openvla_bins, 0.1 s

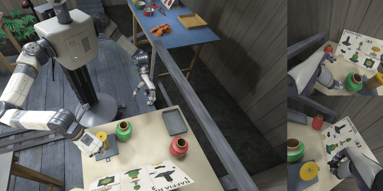R -206 241 694, -4 60 80, 89 39 -25, 12, tips 15 31 125, 24 59 126, 6 59 125, -10 42 56, -22 42 51. L -12 23 829, -43 88 19, -83 -47 31, 76, tips 15 -1 125, 24 -92 126, 6 -92 125, -10 -40 66, -22 -39 60. Camera 906, 4 -60 -80

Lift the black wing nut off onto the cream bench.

129 133 127 128 120 117 0 128 128 128 128 128 128 128 128 128 128 128 128 128 128 128 128 128 128 128 128 128 203 128 128 128 128 128 128 128 128 128 128 128 128 128 128 128
